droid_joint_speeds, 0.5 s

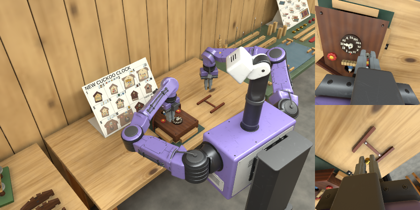R joints 120 43 54 85 85 93 -145, 569 -272 969, 0 -1 -100, -50 -86 1, 13. L joints 86 26 100 95 -50 -123 -62, 492 54 963, -1 1 -100, -12 99 1, 11. Torso joints 722. Base. Camera -460 726 2031, 65 -41 -64, -57 -82 -5

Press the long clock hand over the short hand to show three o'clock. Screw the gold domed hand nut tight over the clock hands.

[0.00, 0.00, 0.00, 0.00, 0.00, 0.00, 0.00, 1.00, 0.03, -0.13, -0.04, -0.10, -0.01, 0.04, 0.01, 1.00, 0.000, 0.000, 0.000, 0.000]
